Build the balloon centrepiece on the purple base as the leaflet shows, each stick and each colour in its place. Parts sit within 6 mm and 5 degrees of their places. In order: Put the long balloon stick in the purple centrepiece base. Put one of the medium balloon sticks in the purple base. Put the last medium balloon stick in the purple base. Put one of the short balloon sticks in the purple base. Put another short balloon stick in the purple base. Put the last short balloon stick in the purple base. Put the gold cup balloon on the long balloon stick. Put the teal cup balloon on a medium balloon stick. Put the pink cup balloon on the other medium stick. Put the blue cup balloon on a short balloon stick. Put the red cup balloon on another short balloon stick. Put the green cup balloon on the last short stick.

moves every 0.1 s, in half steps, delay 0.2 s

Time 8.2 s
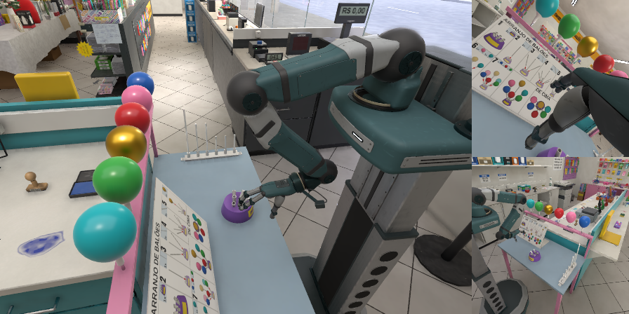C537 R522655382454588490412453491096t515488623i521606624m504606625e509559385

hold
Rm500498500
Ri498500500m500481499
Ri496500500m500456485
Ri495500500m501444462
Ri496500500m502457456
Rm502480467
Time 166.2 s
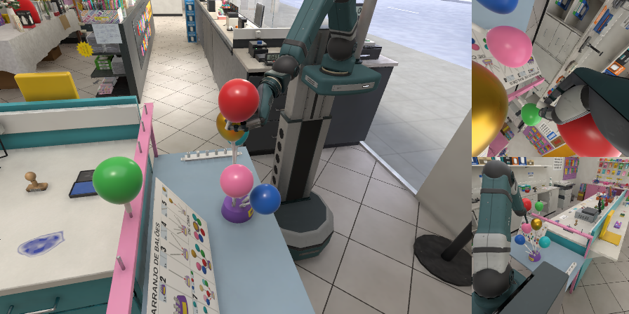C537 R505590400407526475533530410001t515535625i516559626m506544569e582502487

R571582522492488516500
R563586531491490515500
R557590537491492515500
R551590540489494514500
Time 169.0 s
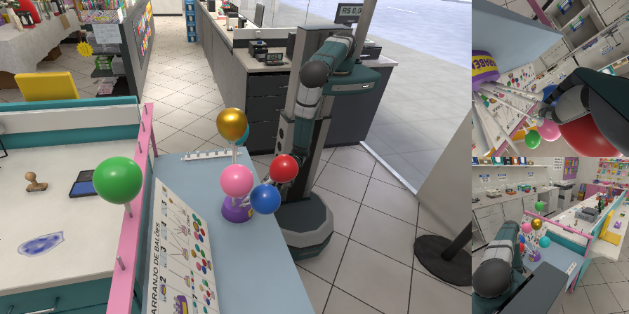C537 R536665427407489464534519408001t515535625i516559626m506544569e569573461

R496506500498502499500
R497504501
R499502502500500500500
R500500500
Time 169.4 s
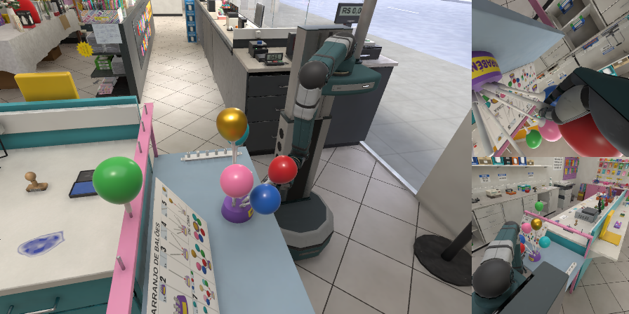C537 R535666427407489465533519407001t515535625i516559626m506544569e568575461

hold
hold
R497504501
R493508500500502500500
R493510500
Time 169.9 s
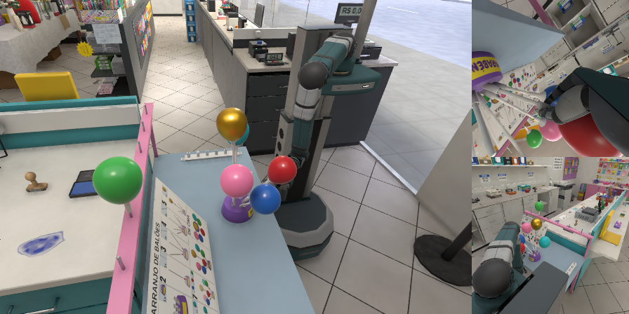C537 R535667427407489465533519408001t515535625i516559626m506544569e568575461

R493510500
R493508500
R494506499500502500500
R496506500
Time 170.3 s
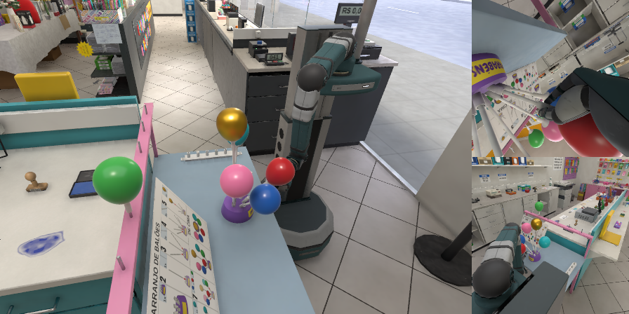C537 R533669427407489466532519407001t515535625i516559626m506544569e568576462

R497506501
hold
Rt501504499i501496499m500500499
Rt500501500i500499500
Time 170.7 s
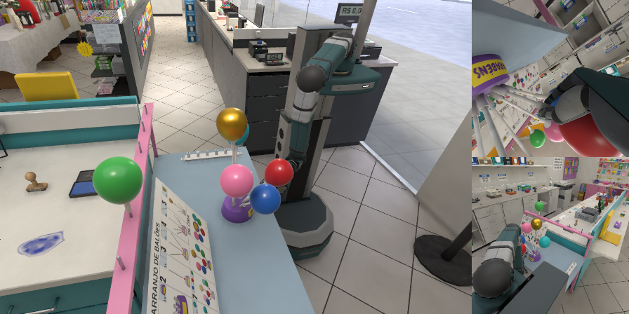C537 R533670427407489466532519407001t515535625i516559626m506544569e567578463

Rt500499500i500501500m500500501
Rt500497500i499503500m500500501
Rt500495500i499505500
Rt500491499i499508499m500500502
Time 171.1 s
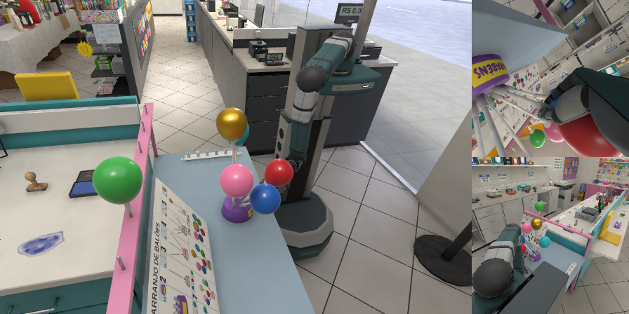C537 R533670427407489466532519407004t515534625i516561626m506544569e567578463

Rt500494500i500505500m500499503
Rm500499503
Rm500500502
Rm500500502
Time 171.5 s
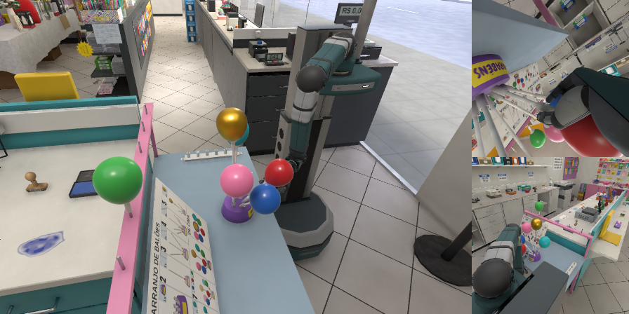C537 R533670427407489466532519407013t515527624i515567625m506544572e567578463

hold
hold
hold
R514512508500498500500t500499500i500501500
R527524517
